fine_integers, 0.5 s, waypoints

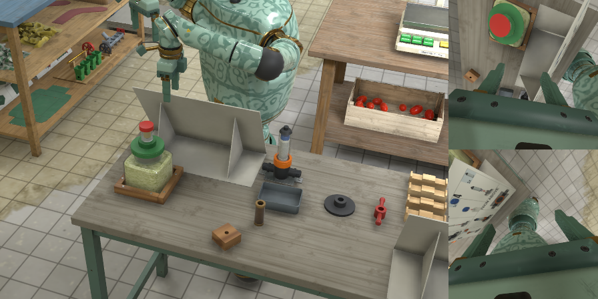R 400 -99 1173, 0 0 -100, 0 -100 0, 110. L 499 186 1113, 1 0 -100, -81 -59 -1, 66. Base. Camera 1358 1439 2009, -53 -61 -59, -77 63 3
39983,-9866,117292,-31407,1,36,11000,49940,18625,111288,-27954,14203,-192,6601,0,0,0

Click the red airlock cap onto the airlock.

39984,-9836,117296,-31415,0,14,11000,45818,18968,113151,-28009,14225,-18,6602,-2,4,3
